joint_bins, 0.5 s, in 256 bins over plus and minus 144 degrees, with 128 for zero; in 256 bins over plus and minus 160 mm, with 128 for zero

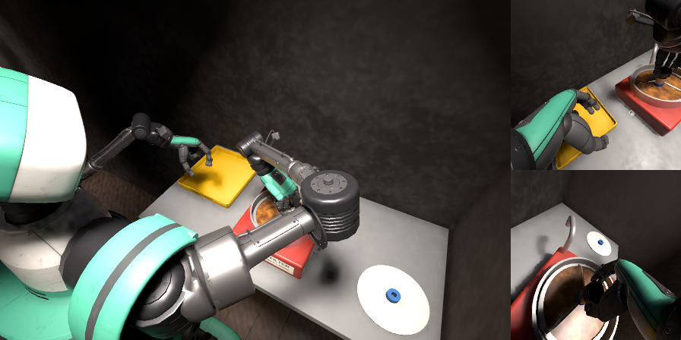R joints 99 38 -109 100 78 -108 158, 455 -224 160, 1 0 -100, -12 -99 0, 41, tips 15 19 125, 24 74 126, 7 76 126, -10 40 66, -21 39 60. L joints 27 36 -25 126 49 -80 40, 430 71 205, -12 -39 -91, -96 26 1, 52, tips 15 -13 124, 24 -80 125, 6 -80 125, -10 -40 66, -22 -39 60. Torso joints 324. Base. Camera -40 -416 804, 63 37 -69, 49 -87 -2

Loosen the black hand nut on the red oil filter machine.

132 134 123 140 115 138 108 60 132 164 114 127 107 122 128 107 121 128 127 124 128 128 124 128 128 128 128 128 128 128 138 128 128 128 128 128 128 128 128 128 128 128 128 128 128 128 129 128 128 128
